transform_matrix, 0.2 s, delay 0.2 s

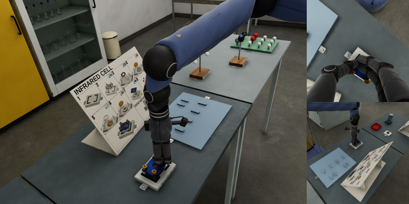R 802 226 55, 0 0 -100, -47 88 0, 0, tips 0 -10 176, 15 10 178, -15 13 179. Camera 491 718 684, 46 -69 -57, -86 -49 -10
matrix: -0.885 -0.466 0.004 0.802 -0.466 0.885 0.004 0.226 -0.005 0.001 -1.000 0.055; gripper: 0.000; thumb: 0.000 -0.010 0.176; index: 0.015 0.010 0.178; middle: -0.015 0.013 0.179

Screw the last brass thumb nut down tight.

matrix: -0.955 0.296 0.004 0.799 0.296 0.955 0.003 0.226 -0.003 0.004 -1.000 0.054; thumb: 0.000 -0.008 0.175; index: 0.015 0.007 0.177; middle: -0.015 0.005 0.177
